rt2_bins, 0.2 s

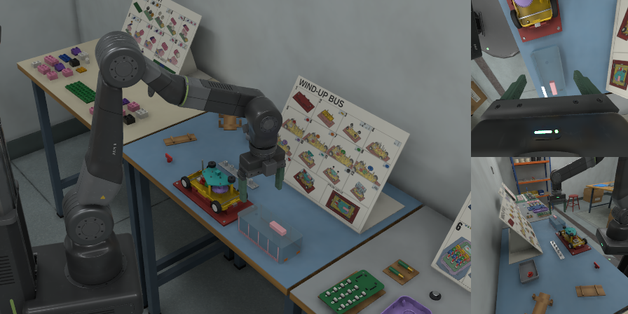R 507 -29 939, 0 0 -100, 96 29 0, 98. Base. Camera 129 -1336 1980, 19 80 -57, 97 -23 0

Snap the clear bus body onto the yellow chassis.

0 136 104 110 129 127 151 28 128 128 128
